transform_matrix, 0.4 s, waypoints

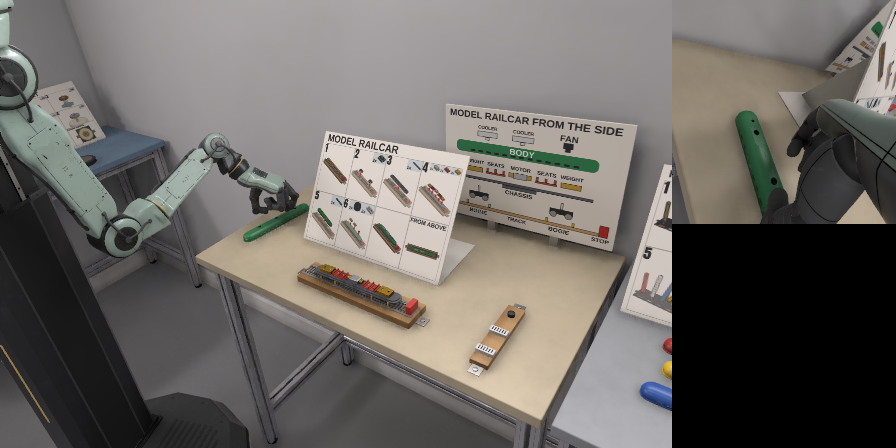R 348 453 37, 3 1 -100, 97 25 3, 28, tips 22 24 129, 22 89 130, 8 53 90, -14 48 79. Base. Camera 976 -675 723, -32 80 -51, 95 30 -12
matrix: -0.252 0.967 0.032 0.348 0.968 0.252 0.006 0.453 -0.002 0.032 -0.999 0.037; gripper: 0.028; thumb: 0.022 0.024 0.129; index: 0.022 0.089 0.130; middle: 0.008 0.053 0.090; ring: -0.014 0.048 0.079
base: 0.000 0.000 0.000

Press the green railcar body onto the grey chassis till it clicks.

matrix: -0.525 0.851 0.024 0.349 0.851 0.525 0.018 0.452 0.003 0.030 -1.000 0.038; index: 0.022 0.088 0.130; ring: -0.014 0.048 0.080
